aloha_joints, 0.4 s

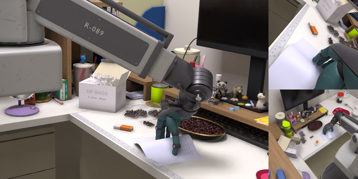R joints 24 63 25 37 -77 -115, 459 -70 764, -4 1 -100, 21 98 0, 83, tips 15 -2 122, 21 95 121, 4 96 122, -12 95 120, -28 94 102. Torso joints 696. Camera -219 -872 1189, 55 80 -25, 83 -56 4
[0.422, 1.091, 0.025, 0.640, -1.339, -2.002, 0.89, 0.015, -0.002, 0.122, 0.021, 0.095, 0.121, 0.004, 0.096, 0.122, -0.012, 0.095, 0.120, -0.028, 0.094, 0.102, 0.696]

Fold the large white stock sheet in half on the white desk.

[0.423, 1.088, 0.026, 0.644, -1.340, -2.006, 0.57, 0.015, 0.014, 0.122, 0.021, 0.082, 0.123, 0.004, 0.078, 0.123, -0.012, 0.077, 0.120, -0.028, 0.081, 0.107, 0.696]
